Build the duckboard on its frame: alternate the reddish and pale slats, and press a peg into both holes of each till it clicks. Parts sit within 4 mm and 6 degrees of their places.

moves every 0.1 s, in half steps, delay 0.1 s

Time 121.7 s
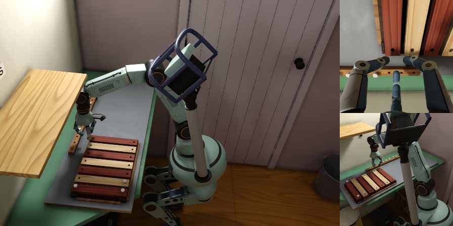C541 R412796543501600499445499417036t500474647i522513647m478513646e495712557

R441506570
R453508556
R470510535
R483510518
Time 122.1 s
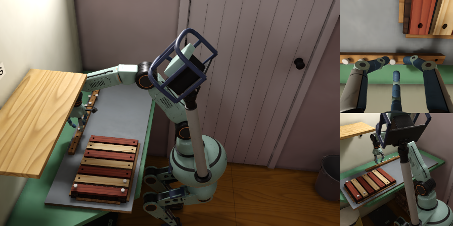C541 R402798555500600500445500417036t500474647i522513647m478513646e488716559

R492506509
R499504503
hold
hold
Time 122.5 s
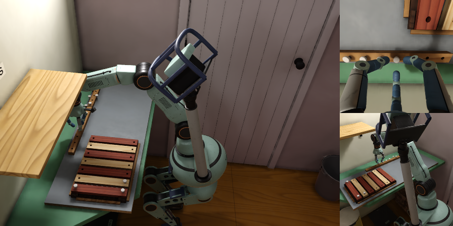C541 R400799556499600500445500417036t500474647i522513647m478513646e486718560

hold
hold
R502512499t500505500i496497500m504498500
R502524499
R499524498499500498500t500505500i496497500m504498500
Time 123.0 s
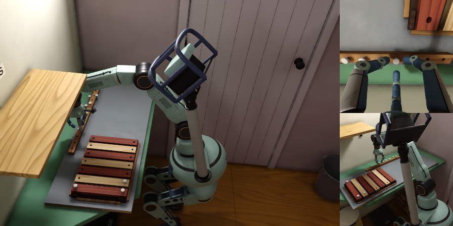C541 R401801556499600500445500417032t500476647i521512647m479512646e486718559

R500518500t500505500i495498500m504498500
R500510500t500505500i495498500m504498500
Rt500505500i495498500m504498500
Rt500505500i495497500m504497500
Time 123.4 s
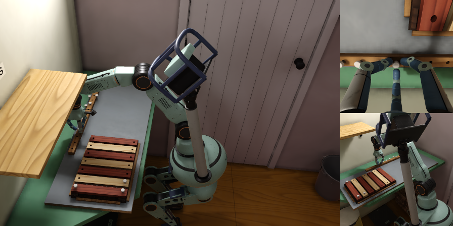C541 R401804556500600500445500417021t500482647i516509647m484510646e485719559

R500500500t500505500i495497500m504497500
Rt500505500i495497500m504497500
Rt500500499i500500499m502499500
Rt500506497i492495495m507496496
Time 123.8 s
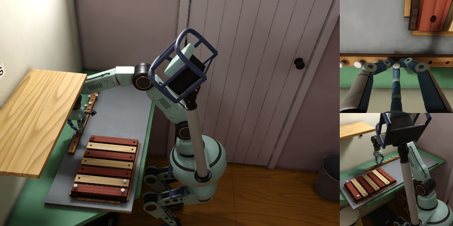C541 R401804556500600500445500417013t500486648i513508648m487508647e485719559

Rt500511494i486491491m513493492
R500500500
R500490500i487492493
R500480500m511494494
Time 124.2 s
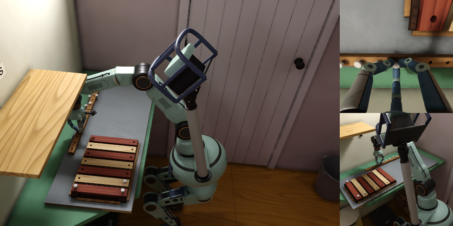C541 R401804556500600500445500417011t500487646i512507646m488507646e485719559

R500468500
R504462499
R523460492
R545466483
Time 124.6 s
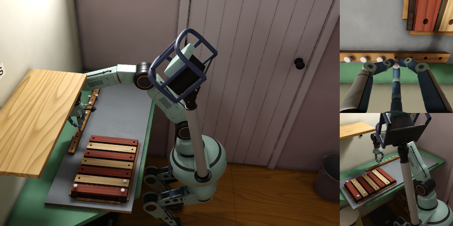C541 R402797556500600500445500417011t500487646i512507646m488507646e486718559

R569476473
R582488462
R578494444i487492492m512493493
R562496427t500512494i485491491m513492492
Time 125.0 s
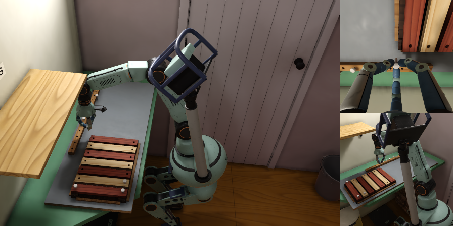C541 R417792549499600500444500417011t500487646i512507646m488507646e500710559

R534496413t500514493i484490490m515491491
R508498404i483490489m516490490
R496498398
R491496398
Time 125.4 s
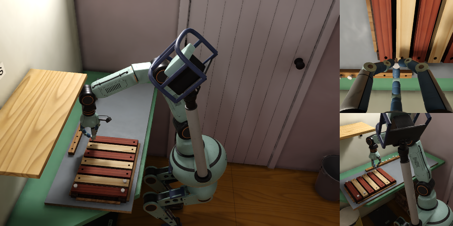C541 R423791529500600500445500417011t500487646i511507646m488507646e504708556

R487496399
R487498399
R487498399
R489498398
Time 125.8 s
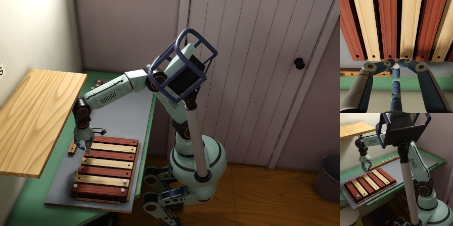C541 R421791506500600500445500417011t500487646i511507646m488507646e497712549

R489498398t500513493i485490491m514492491
R488498401499500503500t500514493i484489490m516491490
R490500415
R494502430
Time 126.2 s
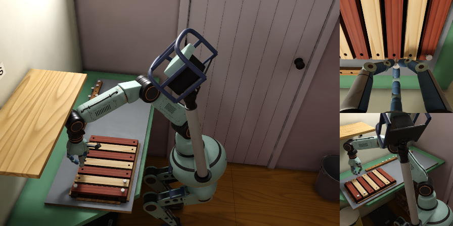C541 R418790484499600500444500417011t500487646i511507646m488507646e489719537

R494506456
R496508476t500510495i488493494m511493494
R499506492
R499504498
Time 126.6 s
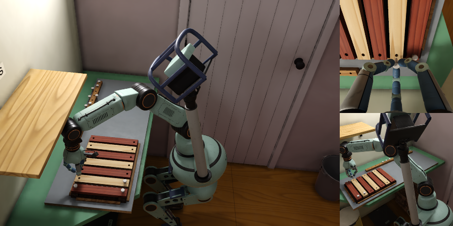C541 R417791476499600500445500417011t500487646i512507647m488507646e486725530

Ri488492493
hold
hold
R503506501497500497500
R503516501494500496500
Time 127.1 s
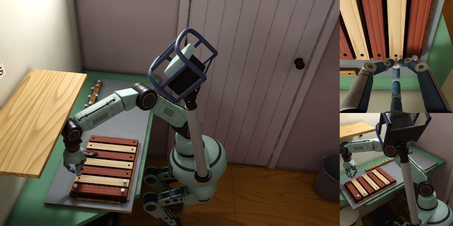C541 R418792475499600499445499417011t500487646i512507647m488507646e486725531

R503520501496500495500
R503522501
R500522500500500500500
R500522500
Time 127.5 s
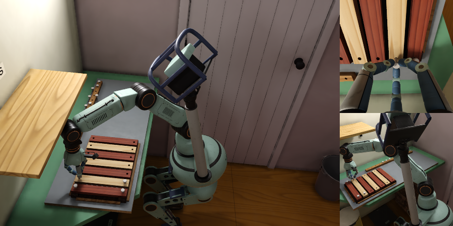C541 R418796476502600497444499417011t500487646i512507647m488507646e485725531

R500520500
R500518500
R500514500
Ri487491492m512492493
